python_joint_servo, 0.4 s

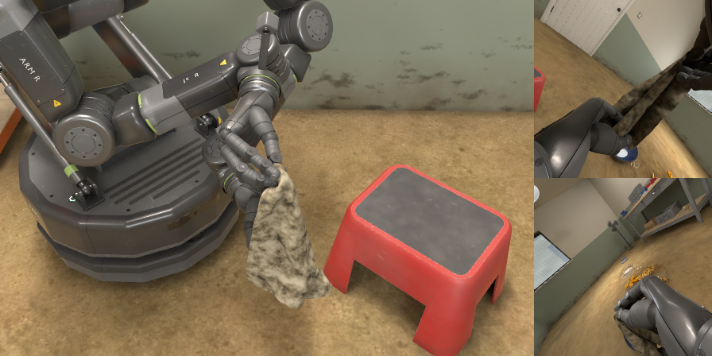R joints 47 -7 -54 95 -76 -108 154, 587 -59 604, 96 -17 -21, -17 -98 0, 0, tips 14 43 125, 22 50 126, 6 50 126, -12 47 122, -28 49 109. L joints 55 14 -85 80 115 59 14, 575 -76 426, 61 -78 -14, -79 -61 0, 5, tips 15 -38 125, 21 -58 125, 4 -57 125, -13 -50 122, -28 -53 110. Torso joints 18. Camera 967 -396 1103, -54 46 -71, 67 74 -3
right.servo_j([0.813, -0.126, -0.944, 1.661, -1.318, -1.877, 2.680])
right.gripper.move(0.000)
right.move_thumb(0.014, 0.043, 0.125)
right.move_index(0.022, 0.050, 0.126)
right.move_middle(0.006, 0.050, 0.126)
right.move_ring(-0.012, 0.047, 0.122)
right.move_little(-0.028, 0.049, 0.109)
left.servo_j([0.960, 0.242, -1.492, 1.398, 2.007, 1.037, 0.237])
left.gripper.move(0.005)
left.move_thumb(0.015, -0.038, 0.125)
left.move_index(0.021, -0.058, 0.125)
left.move_middle(0.004, -0.057, 0.125)
left.move_ring(-0.013, -0.050, 0.122)
left.move_little(-0.028, -0.053, 0.110)
torso.move(0.018)

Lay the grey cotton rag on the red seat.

right.servo_j([0.813, -0.127, -0.944, 1.660, -1.319, -1.878, 2.681])
right.move_thumb(0.021, 0.086, 0.098)
right.move_index(0.018, 0.024, 0.113)
right.move_middle(0.005, 0.036, 0.118)
right.move_little(-0.028, 0.050, 0.109)
left.servo_j([0.958, 0.248, -1.491, 1.403, 2.005, 1.039, 0.238])
left.gripper.move(0.000)
left.move_thumb(0.015, -0.046, 0.125)
left.move_index(0.021, -0.051, 0.125)
left.move_middle(0.004, -0.049, 0.125)
left.move_ring(-0.013, -0.047, 0.121)
left.move_little(-0.028, -0.049, 0.109)
